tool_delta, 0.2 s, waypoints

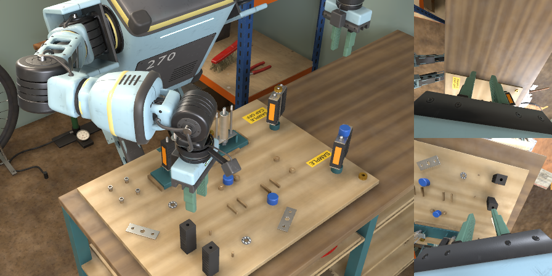R -23 772 747, 0 100 1, -43 1 -90, 38. L 348 704 1220, 0 100 0, 62 0 -78, 32. Base. Camera 1762, 0 64 77, 100 0 0

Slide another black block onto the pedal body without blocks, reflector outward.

R538538510499501533500 L500500500 B500500500
